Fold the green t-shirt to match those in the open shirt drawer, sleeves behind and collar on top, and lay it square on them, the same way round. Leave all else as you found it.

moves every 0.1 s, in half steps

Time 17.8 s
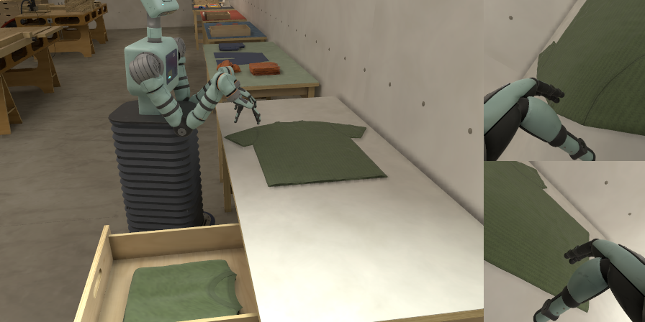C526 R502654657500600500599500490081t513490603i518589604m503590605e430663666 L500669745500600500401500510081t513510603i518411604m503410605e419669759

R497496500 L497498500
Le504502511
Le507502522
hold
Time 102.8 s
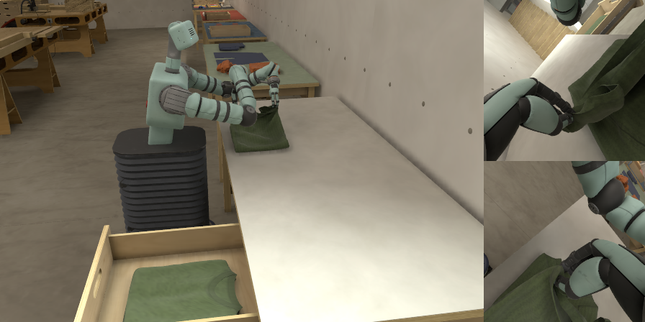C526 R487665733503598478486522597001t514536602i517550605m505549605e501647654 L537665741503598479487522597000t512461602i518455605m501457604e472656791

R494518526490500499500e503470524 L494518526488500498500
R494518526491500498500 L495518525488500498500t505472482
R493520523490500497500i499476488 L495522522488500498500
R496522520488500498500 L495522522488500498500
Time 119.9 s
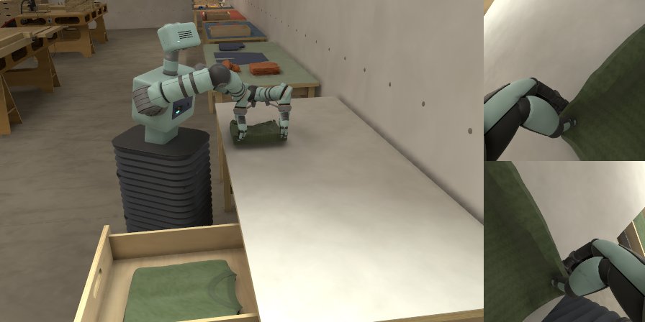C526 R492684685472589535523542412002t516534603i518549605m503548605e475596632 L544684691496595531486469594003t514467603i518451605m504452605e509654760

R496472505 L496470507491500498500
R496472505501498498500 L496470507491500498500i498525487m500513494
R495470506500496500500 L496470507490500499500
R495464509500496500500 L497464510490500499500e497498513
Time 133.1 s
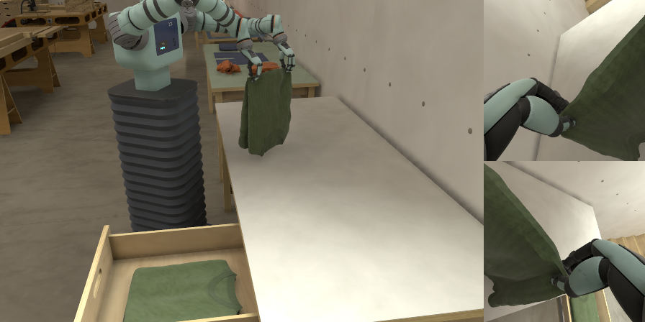C526 R508603644482598506575517436002t517535603i518550606m503548605e452520608 L545604680496600503429495570002t512466603i518452606m506451606e501569763

R520496452498484490500 L493496478500480497500
R519496453498484490500 L493496478498480496500
R519498456498484490500 L493496478498480496500
R518496457498484490500 L493496478498480499500
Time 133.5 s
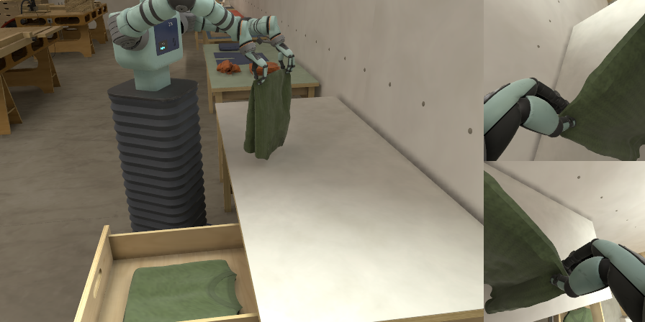C526 R514604632489599502584510447001t518535603i518550606m503547605e449523600 L544603675497600502418497557002t512466603i518452606m506451606e502568759

R518496460499486492500 L493496478498482499500
R518496463499486492500i498473486 L491496479500482497500
R517496465499486492500m501488494 L491496479500484497500
R517496467499488492500 L491496482500486497500
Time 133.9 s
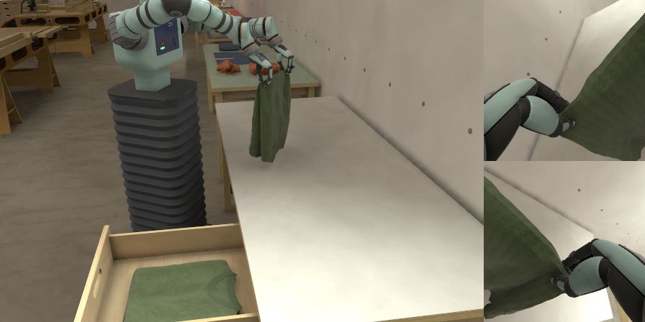C526 R519603624495600500590505456001t518535603i518550606m505547605e446526592 L543603670498600501411498545002t511466603i518452606m506451606e504568753

R515498470498490493500t500531481 L493496484500486497500
R513496472500490494500 L493496484498486499500
R512496476500490494500 L493496486498488499500
R510496479500492494500 L492496488500490497500
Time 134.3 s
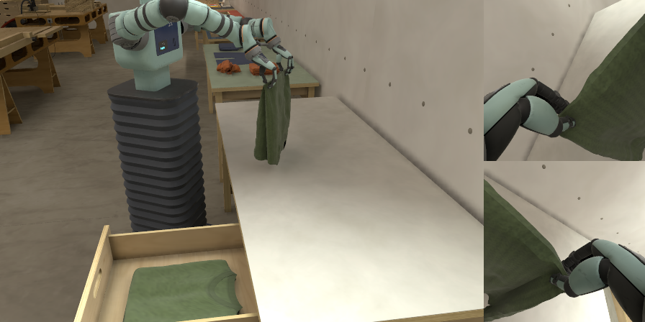C526 R522603618498600500593501463001t519535603i518550606m506547605e444529588 L542603667499600500407499537002t511466603i518452606m506450606e504567749

R503496490 L495496493
R498496499501498498500
hold
hold
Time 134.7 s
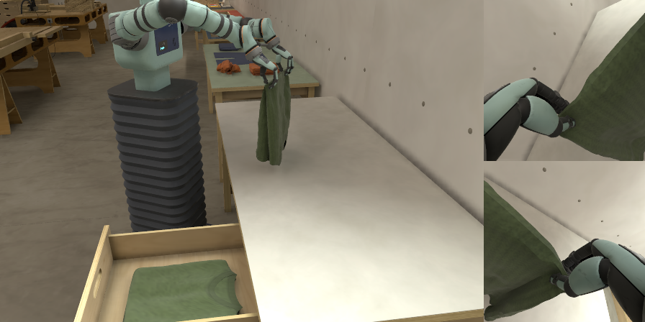C526 R523603617500600500594500465001t519535603i518550606m506547605e443530587 L542603666500600500406500535002t511466603i518452606m506450606e504567747

hold
hold
hold
hold
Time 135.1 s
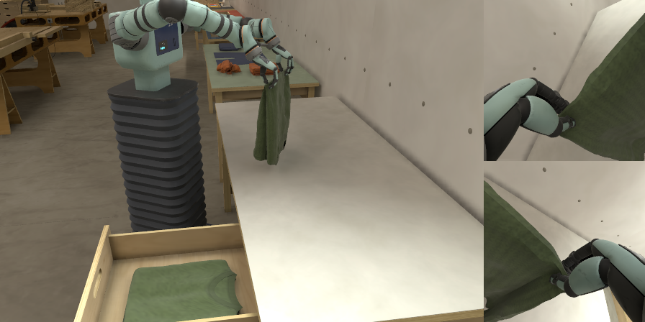C526 R523603617500600500594500465001t519535603i518550606m506547605e443530587 L542603666500600500406500535002t511466603i518452606m506450606e504567747

hold
hold
hold
hold
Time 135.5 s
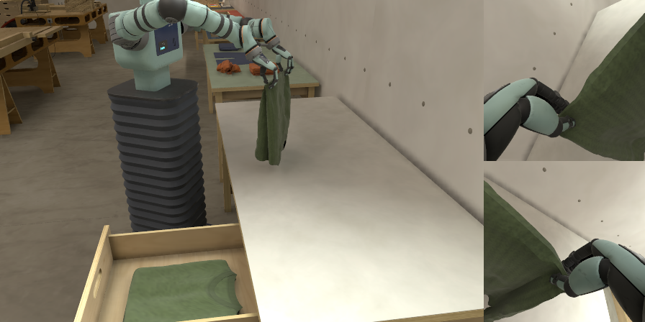C526 R523603617500600500594500465001t519535603i518550606m506547605e443530587 L542603666500600500406500535002t511466603i518452606m506450606e504567747

hold
hold
hold
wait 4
B499499500
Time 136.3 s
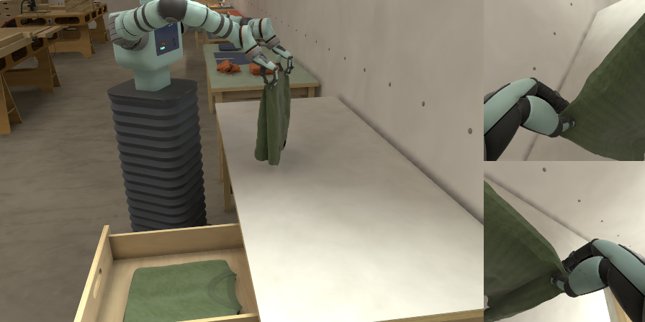C526 R523603617500600500594500465001t519535603i518550606m506547605e443530587 L542603666500600500406500535002t511466603i518452606m506450606e504567747

B496496503
R496496499 B491491507
B484486512
B478480516
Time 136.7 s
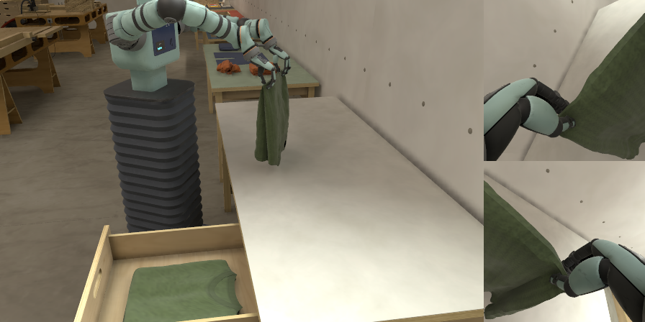C526 R521604618499600500594501467001t519535603i518550606m506547605e440529585 L539604667500600500406500533002t511466603i518452606m506450606e498567748

B473475520
B468470524
B464465527
B460461530
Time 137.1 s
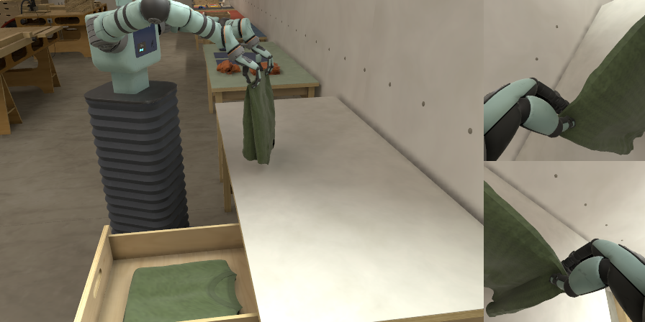C526 R505603619500600500597500475001t519535603i518550606m506547605e430529581 L518603669500600500403500525002t511466603i518452605m506450606e476567747

B457459533
B455456535
B453454536
B451452537
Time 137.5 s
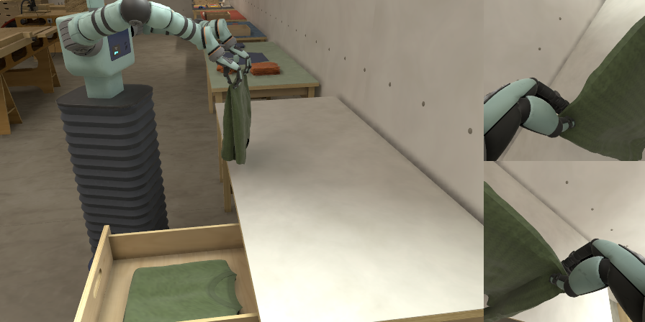C526 R486603619500600500599500486001t519535603i518550606m506547605e417530573 L494603670500600500401500515002t510466603i518452605m506450606e444567743

B450452538
B450452538
B451452537
B454454536
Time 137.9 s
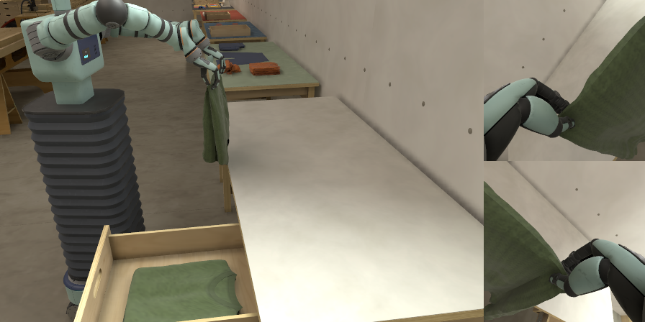C526 R466603616500600500600500497001t520535603i518550606m506547605e402530563 L468603668500600500400500503002t510466603i518452605m506450606e410567734

B456457534
B458459532
B461463529
B466467526
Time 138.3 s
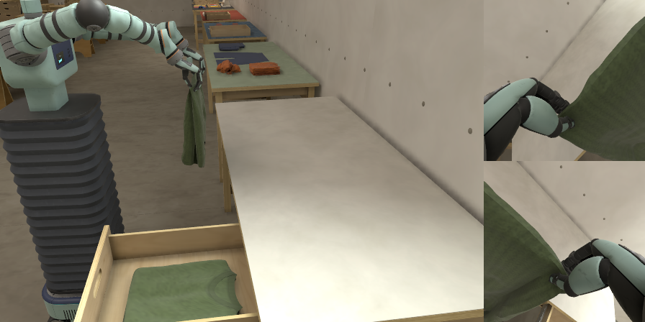C526 R450603611500600500600500507001t520535603i518550606m506547605e392530553 L447603663500600500400500493002t509466603i518453605m506450606e382567724

B470471523
B475476519
B481482515
B486487510
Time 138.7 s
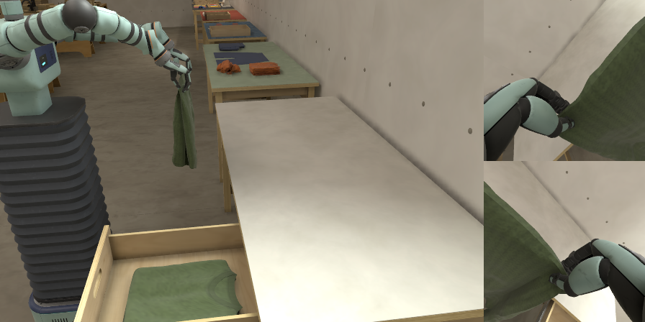C526 R441603608500600500599500512001t520535603i518550606m506547605e386530546 L435603660500600501401500488002t509466603i518453605m506450606e366567716

B492493506
hold
hold
hold
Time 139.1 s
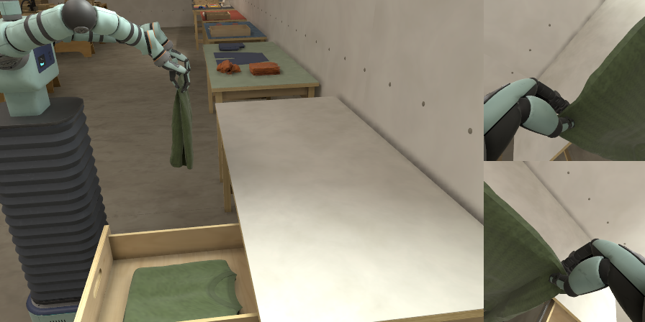C526 R441604609500600500599500513001t520535603i518550606m506547605e385530545 L435604661500600500401500487002t509466603i518453605m506450606e363567715

hold
hold
hold
hold
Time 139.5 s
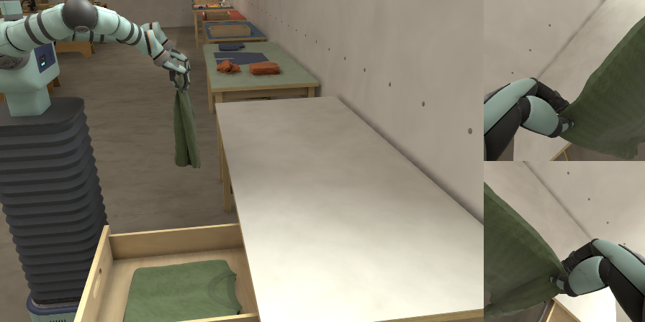C526 R440603608500600500599500513001t520535603i518550606m506547605e384530545 L434603661500600500401500487002t509466603i518453605m506450606e363567715

hold
hold
hold
hold
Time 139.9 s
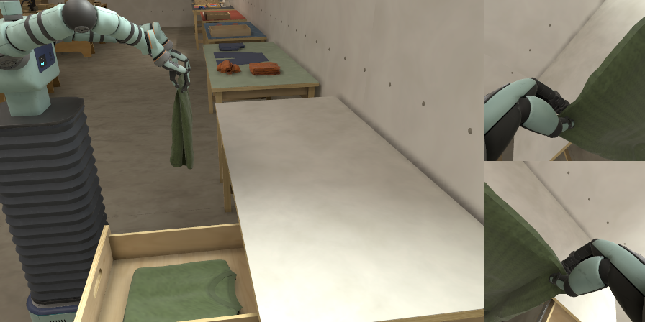C526 R441603609500600500599500513001t520535603i518550606m506547605e384530545 L434604661500600500401500487002t509466603i518453605m506450606e363567715

hold
hold
hold
hold
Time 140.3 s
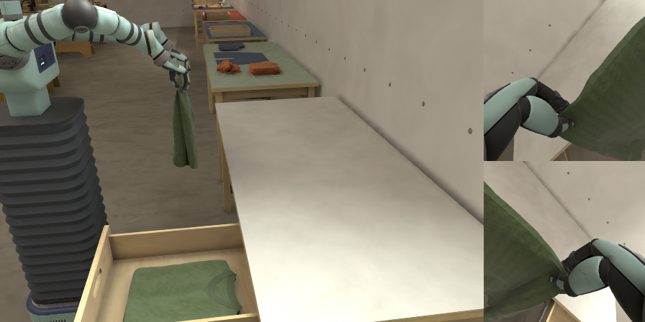C526 R441603608500600500599500513001t520535603i518550606m506547605e384530545 L434603661500600500401500487002t509466603i518453605m506450606e363567715

hold
hold
hold
hold
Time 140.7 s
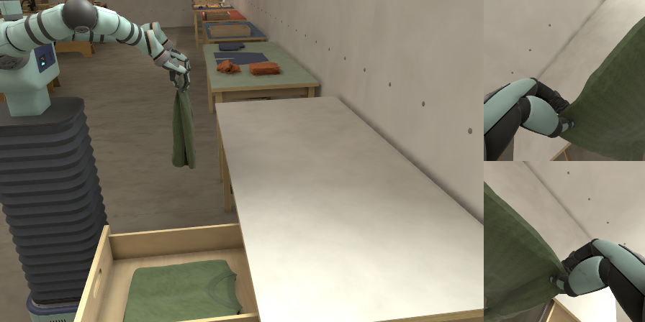C526 R441603609500600500599500513001t520535603i518550606m506547605e384530545 L434603661500600500401500487002t509466603i518453605m506450606e363567715

hold
hold
hold
hold
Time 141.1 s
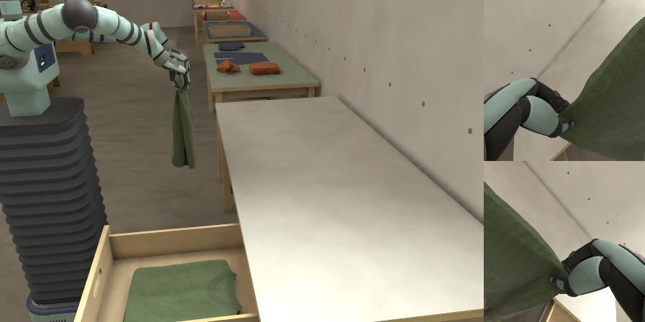C526 R441603609500600500599500513001t520535603i518550606m506547605e384530545 L434603661500600500401500487002t509466603i518453605m506450606e363567715

hold
hold
hold
hold
hold
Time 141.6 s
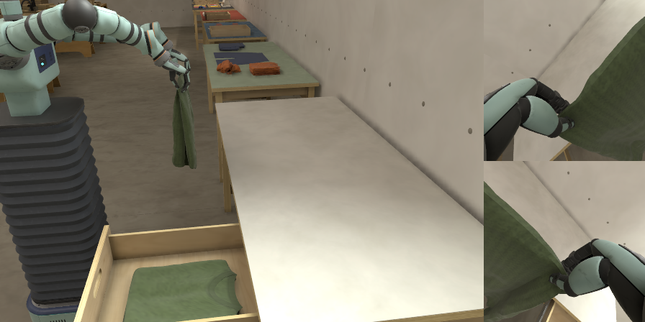C526 R441603609500600500599500513001t520535603i518550606m506547605e384530545 L434603661500600500401500487002t509466603i518453605m506450606e363567715

hold
hold
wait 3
B500497500
B500491500
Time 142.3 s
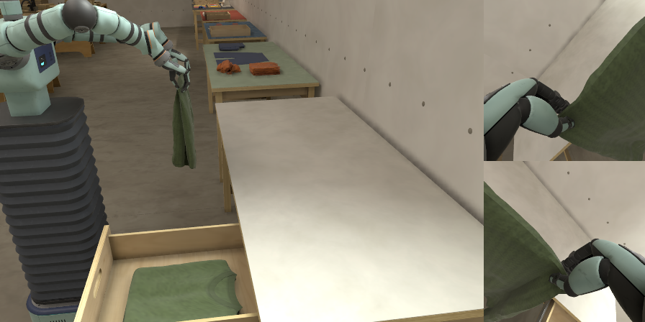C526 R441603609500600500599500513001t520535603i518550606m506547605e385530544 L434603661500600500401500487002t509466603i518453605m506450606e363567714

B500484500
B500477500
B500471500
B500464500
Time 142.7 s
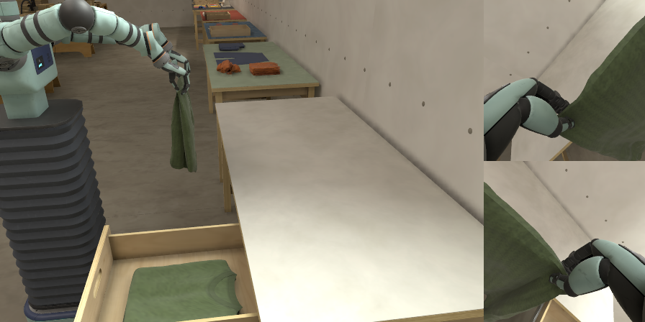C526 R442603599500600499599500513001t520535603i518550606m506547605e386530534 L435603651500600500401500487002t509466603i518453605m506450606e364567705

B500458500
B500452500
B500447500
B500443500
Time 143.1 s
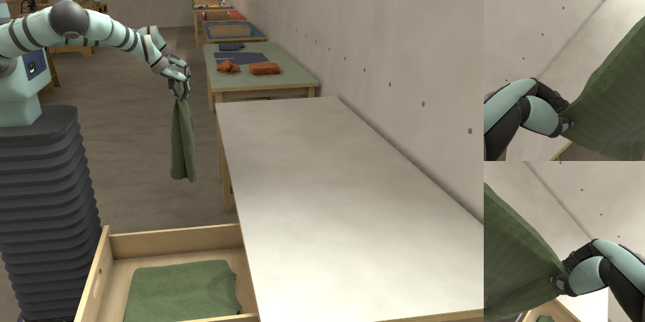C526 R445603578500600500599500513001t520535603i518550606m506547605e388530514 L438603631500600500401500487002t509466603i518453605m506450606e367567684

B500439500
B500435500
B500433500
B500431500
